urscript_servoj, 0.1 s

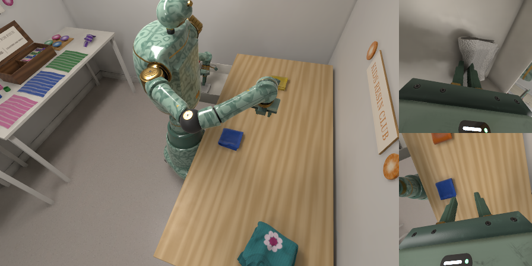R joints 94 40 -74 79 -115 111 100, 549 -195 1155, 3 34 -94, 100 -8 1, 40. L joints -37 15 40 82 94 -103 -22, 20 420 695, 1 -52 -85, -1 -85 52, 10. Torso joints 389. Base. Camera 562 -883 1894, -27 54 -80, 94 34 -8
servoj([1.6458, 0.6915, -1.2878, 1.3850, -2.0138, 1.9389, 1.7376]) # right
rq_move(161) # right
servoj([-0.6401, 0.2546, 0.6923, 1.4333, 1.6382, -1.8039, -0.3838]) # left
rq_move(232) # left
set_torso([0.389])
set_base([0.000, 0.000, 0.0000])

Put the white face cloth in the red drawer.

servoj([-0.6378, 0.2601, 0.6873, 1.4269, 1.6461, -1.8123, -0.3753]) # left
rq_move(242) # left
set_base([0.000, 0.000, -0.0001])
